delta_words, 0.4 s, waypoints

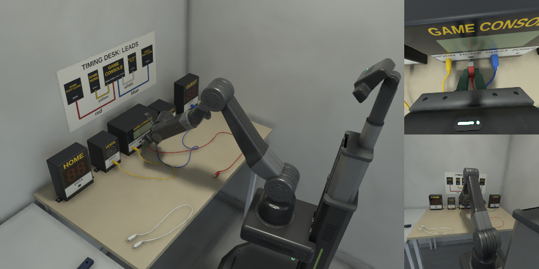R -226 1084 1358, -45 84 31, 56 0 83, 14. Base. Camera 1131, 3 60 80, 100 -4 0

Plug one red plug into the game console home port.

R left 8 up 1 away 7 tipleft 1 close 7 B500500500
